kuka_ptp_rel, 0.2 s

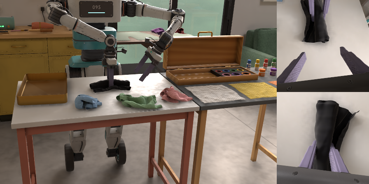R joints 90 2 -115 87 -89 65 -7, 409 34 17, 1 1 -100, 100 2 1, 33. L joints 79 61 -98 99 116 -63 -61, 413 202 71, -14 -53 -84, -98 -2 17, 100. Torso joints 387. Base. Camera 2111 -300 618, -90 27 -35, 27 96 3

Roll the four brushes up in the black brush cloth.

R: PTP_REL {A1 1.13, A2 0.45, A3 0.85, A4 0.95, A5 0.76, A6 0.94, A7 0.11}
R: GRIP(30.1)
